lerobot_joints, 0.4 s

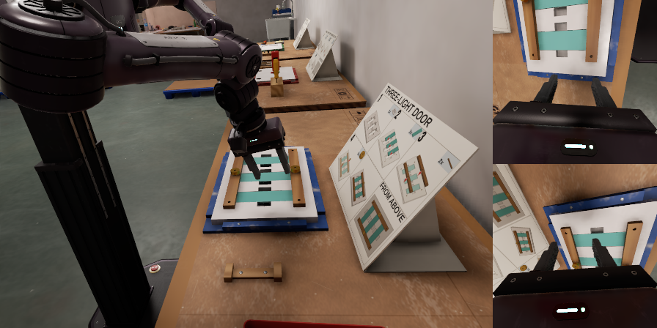R joints 64 54 -85 113 -62 -27 56, 457 -150 141, 27 18 -95, -96 15 -25, 60. L joints 91 75 -122 130 -44 -24 -144, 365 223 142, 26 -19 -95, -95 10 -28, 59. Torso joints 807. Base. Camera 465 -772 489, -9 88 -46, 99 5 -9
{"right_j1.pos": 64.2, "right_j2.pos": 53.6, "right_j3.pos": -84.7, "right_j4.pos": 112.6, "right_j5.pos": -61.5, "right_j6.pos": -26.7, "right_j7.pos": 56.5, "right_grip.pos": 54, "left_j1.pos": 90.6, "left_j2.pos": 75.1, "left_j3.pos": -122.5, "left_j4.pos": 130.5, "left_j5.pos": -44.5, "left_j6.pos": -23.7, "left_j7.pos": -144.2, "left_grip.pos": 54, "t1.pos": 806.6, "forward.pos": 0.0, "left.pos": 0.0, "turn_left.pos": 0.0}

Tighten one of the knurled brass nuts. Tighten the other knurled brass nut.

{"done": true}
